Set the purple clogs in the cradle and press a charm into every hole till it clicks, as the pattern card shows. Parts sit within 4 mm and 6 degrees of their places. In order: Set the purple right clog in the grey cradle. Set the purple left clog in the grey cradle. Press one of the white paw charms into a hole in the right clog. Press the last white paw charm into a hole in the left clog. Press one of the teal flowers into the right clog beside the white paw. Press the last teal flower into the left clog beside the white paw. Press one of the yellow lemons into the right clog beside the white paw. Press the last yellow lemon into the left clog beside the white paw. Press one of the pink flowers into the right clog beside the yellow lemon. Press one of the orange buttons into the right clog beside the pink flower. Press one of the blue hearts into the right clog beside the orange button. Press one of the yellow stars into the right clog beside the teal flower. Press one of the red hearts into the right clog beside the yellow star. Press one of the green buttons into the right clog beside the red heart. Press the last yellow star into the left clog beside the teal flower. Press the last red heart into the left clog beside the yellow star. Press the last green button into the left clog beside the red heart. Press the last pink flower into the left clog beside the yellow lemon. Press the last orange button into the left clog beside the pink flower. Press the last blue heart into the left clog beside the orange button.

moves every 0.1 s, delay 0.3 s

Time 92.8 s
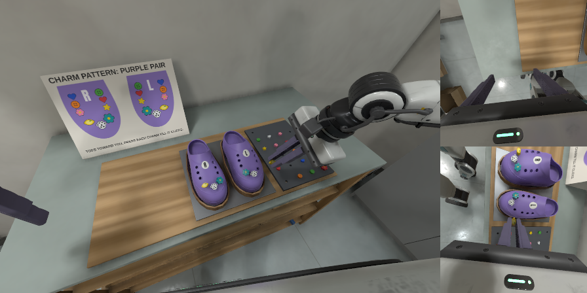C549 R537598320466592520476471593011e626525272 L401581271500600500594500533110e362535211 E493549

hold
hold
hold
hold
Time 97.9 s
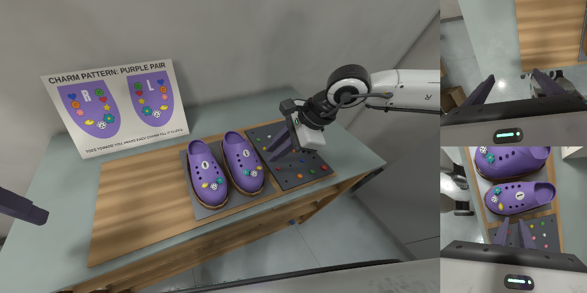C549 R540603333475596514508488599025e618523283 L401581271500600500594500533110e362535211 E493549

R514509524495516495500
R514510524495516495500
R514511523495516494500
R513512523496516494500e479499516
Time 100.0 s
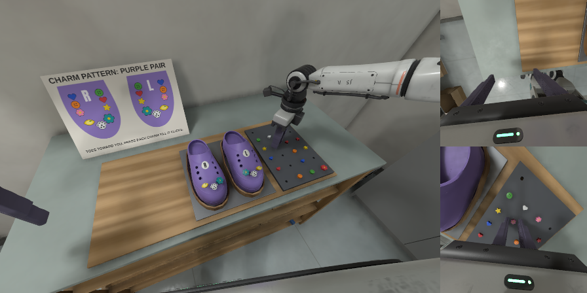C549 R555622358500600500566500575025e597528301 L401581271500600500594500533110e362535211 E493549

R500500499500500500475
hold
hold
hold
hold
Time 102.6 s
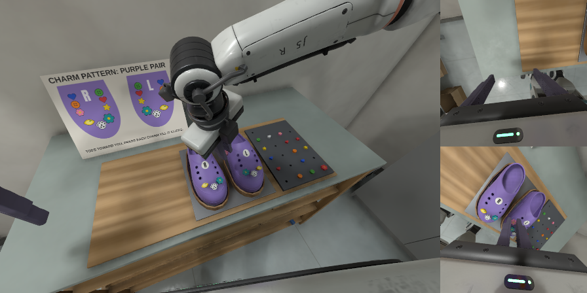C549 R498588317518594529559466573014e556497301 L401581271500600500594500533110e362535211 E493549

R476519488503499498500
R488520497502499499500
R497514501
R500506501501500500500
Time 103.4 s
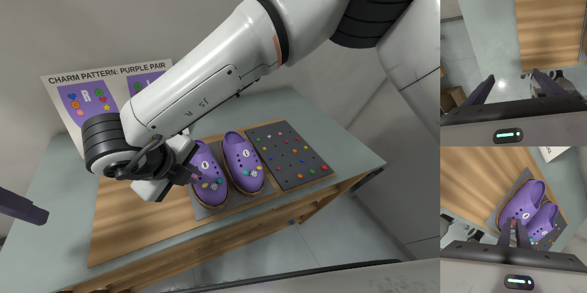C549 R482598308522590537557458571014e533502298 L401581271500600500594500533110e362535211 E493549

hold
R501506502500500500490
R502512504
R503513505
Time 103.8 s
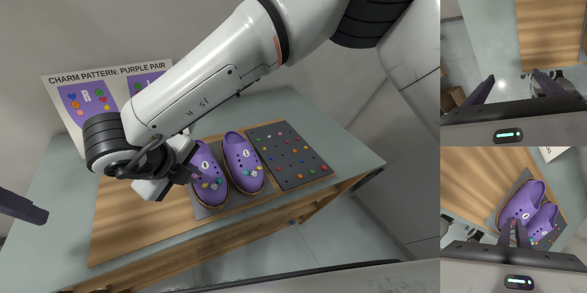C549 R482598308522591536557458571014e533502298 L401581271500600500594500533110e362535211 E493549

R503512505
R503511505
R502509504
R501506502
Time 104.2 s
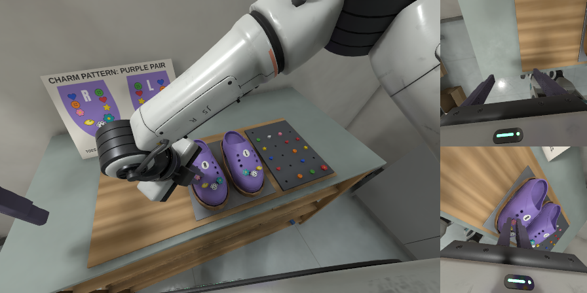C549 R483602310522591536557458571013e533504299 L401581271500600500594500533110e362535211 E493549

R501504502
hold
hold
R502508503
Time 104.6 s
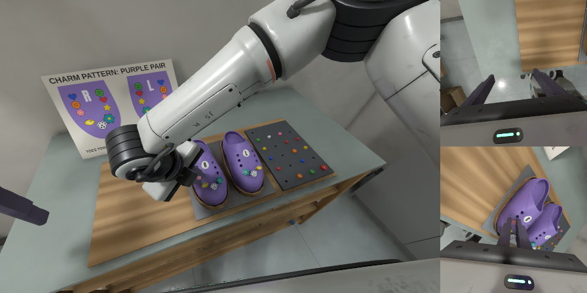C549 R484605311522591537557458571013e533506300 L401581271500600500594500533110e362535211 E493549

R503511504
hold
R502509504
R501503501
R499497499
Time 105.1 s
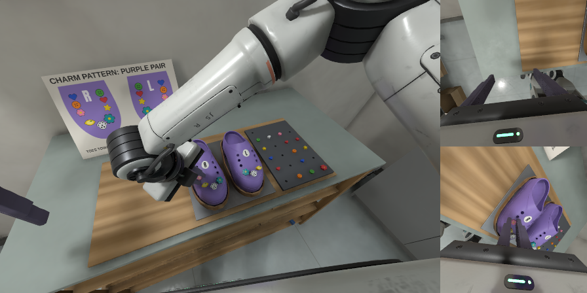C549 R484605311521590537557458571013e533506301 L401581271500600500594500533110e362535211 E493549

R499495498
R499495498
hold
hold
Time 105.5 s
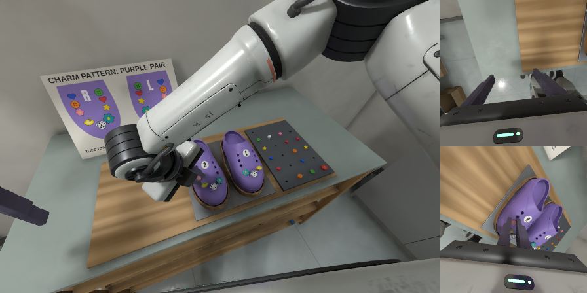C549 R484604310521591536557458571013e533505300 L401581271500600500594500533110e362535210 E493549

hold
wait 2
R501503502
R502506504
hold
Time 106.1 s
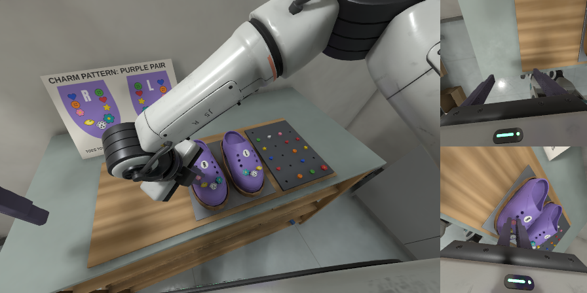C549 R484604310522591536557458571013e533505300 L401581271500600500594500533110e362535211 E493549

R501501502500500500510
R501501502500500500508
hold
hold
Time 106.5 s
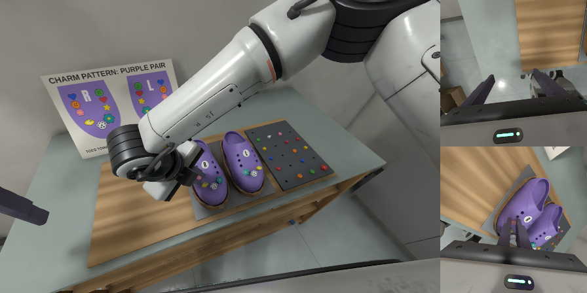C549 R484605311521591536557458571013e533506300 L401581271500600500594500533110e362535211 E493549

hold
hold
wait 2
R499493497
R500485494500501501505
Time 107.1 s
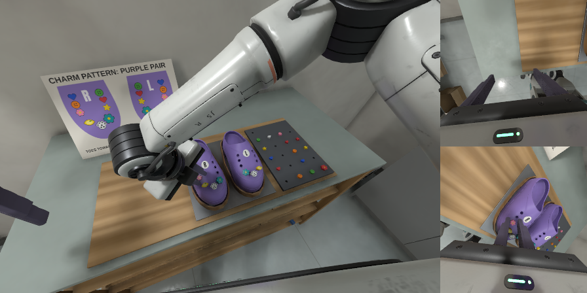C549 R484605312521591536557458571021e533506300 L401581271500600500594500533110e362535211 E493549

R513480495498504503500
R528480498497506505500
R541484503496507506500
R548488506495508506500e558488501
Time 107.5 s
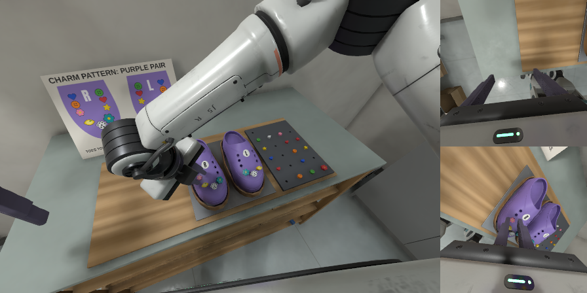C549 R486600310521591535559460570026e538502300 L401581271500600500594500533110e363535211 E493549

R551493507495509505500e561493498
R551497508495509505500e563500496
R551500509495509505500
R551502509495509504500
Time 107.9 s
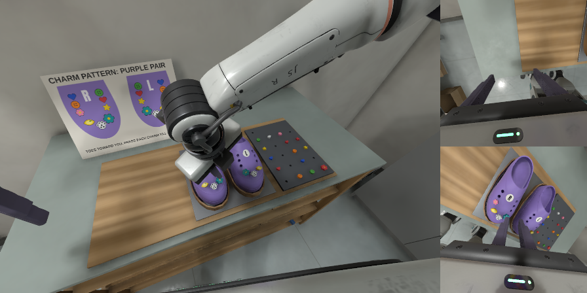C549 R506594312515595527571470564026e564497301 L401581271500600500594500533110e362535211 E493549

R551504509495508504500
R551506510495508504500
R551509510495509504500
R550512510495509504500
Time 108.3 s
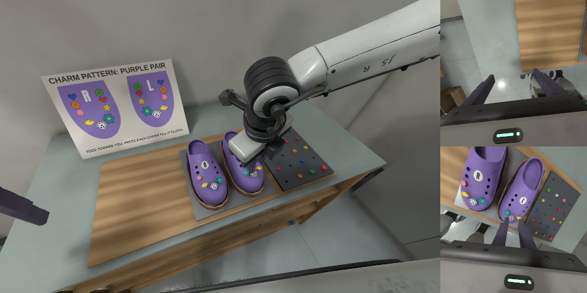C549 R526595315511598519580480557026e585500297 L401581271500600500594500533110e362535210 E493549

R548516510495509504500e542528474
R546521510495509503500e534530477
R541528509495509502500e526532482
R534533507495509502500e517528488
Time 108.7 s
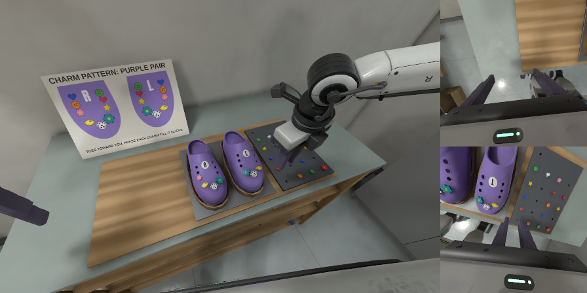C549 R551600320504599509589492546026e614512283 L401581271500600500594500533110e362535211 E493549

R522532505496507502500e508519495
R510526502498505502500e500509501
R503516500499503501500e499504502
R500506501
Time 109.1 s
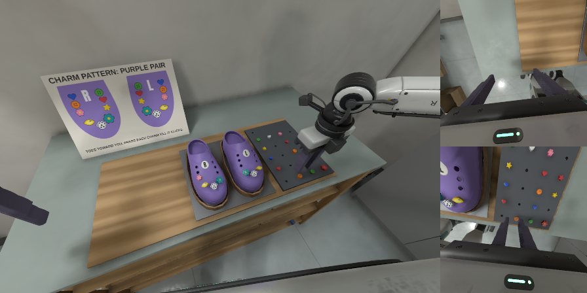C549 R566612323501600502594498535026e621523278 L401581271500600500594500533110e362535211 E493549

hold
R500501500
hold
hold
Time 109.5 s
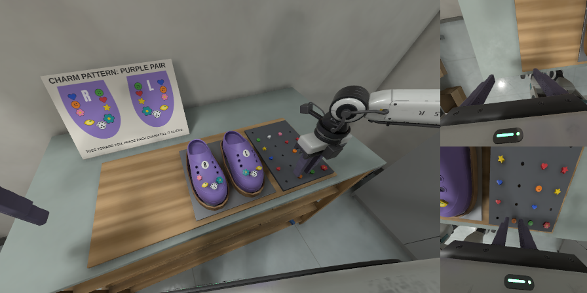C549 R567618323500600500595500532026e622525278 L401581271500600500594500533110e362535211 E493549

hold
R500505500
R501510500e499506502
R501512500e501510501
R501510500e501509500
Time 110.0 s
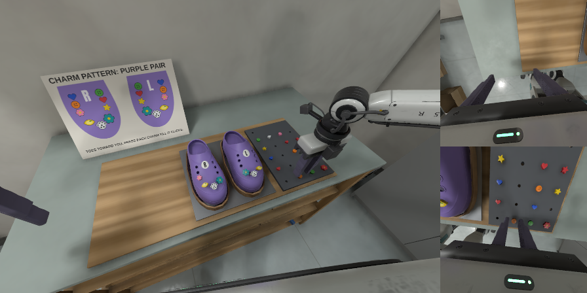C549 R567619323500600500595500532026e622526278 L401581271500600500594500533110e362535211 E493549

R501506500e499504501
Re500502500
hold
R500500500500500500474
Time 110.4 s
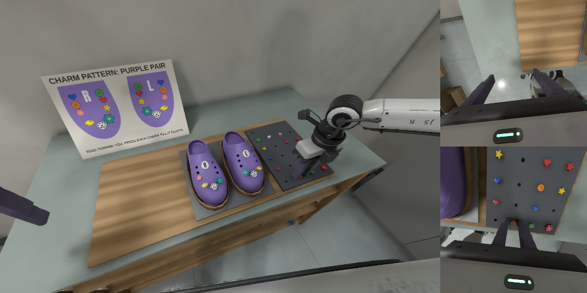C549 R568623323500600500595500532026e622528279 L401581271500600500594500533110e362535211 E493549

hold
hold
R500500500
hold
hold
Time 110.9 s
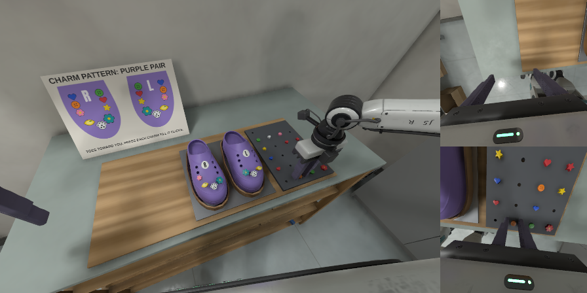C549 R567623323500600500595500532026e622529279 L401581271500600500594500533110e362535211 E493549

hold
hold
R500492500
R498482500501500499509
R488471498503499498500
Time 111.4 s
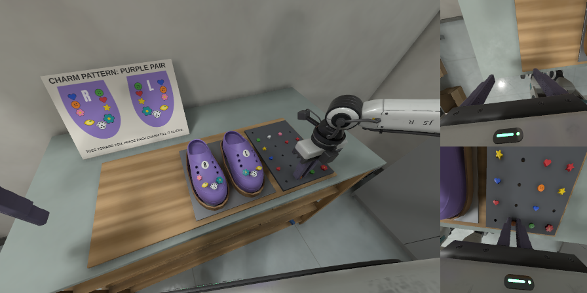C549 R567623323500600500595500532013e622529279 L401581271500600500594500533110e362535211 E493549

R477465496504499497500
R466466495505499496500
R458472494505499495500e473477526
R454477493505499495500
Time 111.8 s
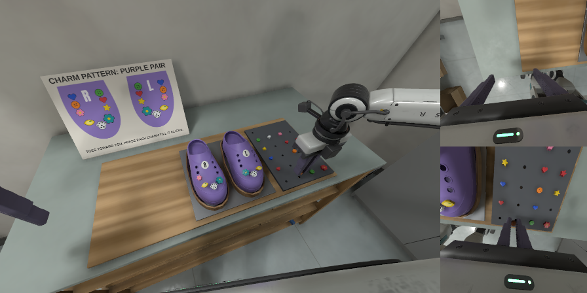C549 R564614323502600504594497533014e622527278 L401581271500600500594500533110e362535211 E493549

R452481492505499496500
R450484492506499497500
R450486493506499496500
R450488493506499496500e443481523
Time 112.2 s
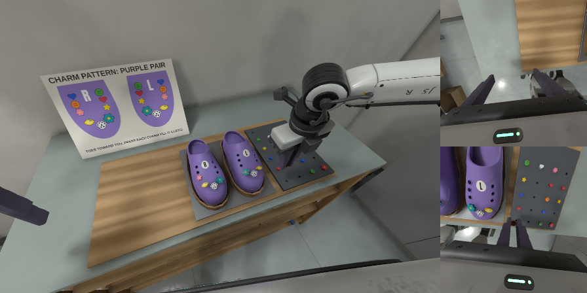C549 R542600320510599513593486534014e606516292 L401581271500600500594500533110e362535211 E493549

R449490492505499497500
R449491492505499497500
R449493493506499496500
R448495493506499496500
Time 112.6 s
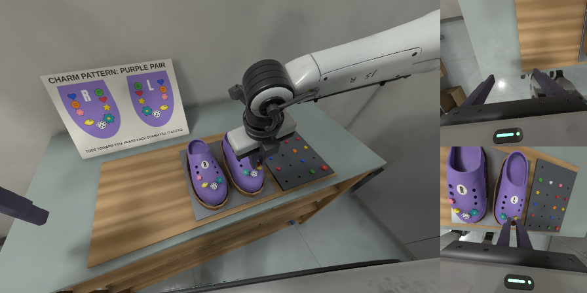C549 R523595317515597521592478533014e588510301 L401581271500600500594500533110e362535211 E493549

R448497493506499496500
R449500495506498496500
R453503496505498497500
R464507499504499498500
